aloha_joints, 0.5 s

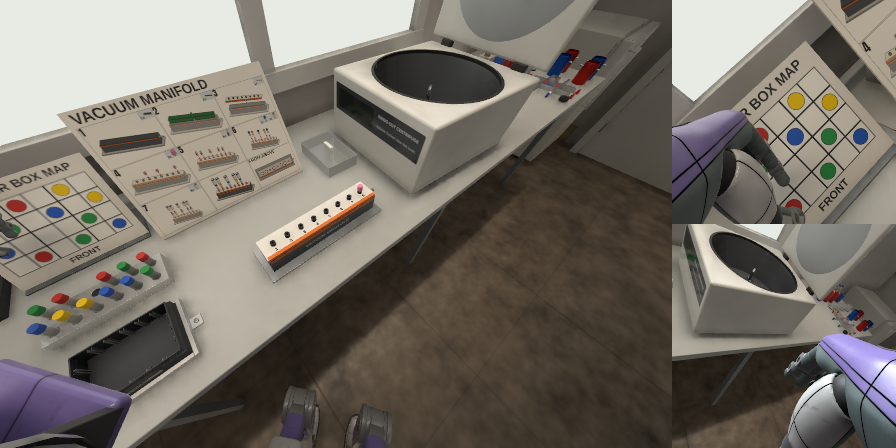R joints 47 76 34 131 89 -108 35, 358 -352 1114, 0 0 -100, 100 0 0, 96, tips 15 -12 123, 21 106 124, 4 106 125, -13 107 122. L joints 134 129 -101 106 73 -56 14, 254 637 907, 0 -1 -100, -82 -57 0, 13, tips 15 -27 125, 15 -66 126, 6 -43 74, -10 -40 66. Torso joints 379. Base. Head 12 54. Camera 173 15 1248, 57 12 -81, 21 -98 0
[2.341, 2.260, -1.758, 1.846, 1.281, -0.984, 0.250, 0.14, 0.015, -0.027, 0.125, 0.015, -0.066, 0.126, 0.006, -0.043, 0.074, -0.010, -0.040, 0.066, 0.825, 1.330, 0.589, 2.294, 1.550, -1.893, 0.610, 1.00, 0.015, -0.012, 0.123, 0.021, 0.106, 0.124, 0.004, 0.106, 0.125, -0.013, 0.107, 0.122, 0.379, 0.000, 0.000, 0.000, 0.208, 0.948]

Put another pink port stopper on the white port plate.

[2.424, 2.190, -1.759, 1.313, 1.507, -0.964, -0.227, 0.13, 0.015, -0.027, 0.125, 0.015, -0.066, 0.126, 0.006, -0.043, 0.074, -0.010, -0.040, 0.066, 0.825, 1.330, 0.588, 2.294, 1.550, -1.893, 0.611, 1.00, 0.015, -0.012, 0.123, 0.021, 0.106, 0.124, 0.004, 0.106, 0.125, -0.013, 0.107, 0.122, 0.379, 0.000, 0.000, 0.000, 0.211, 0.947]
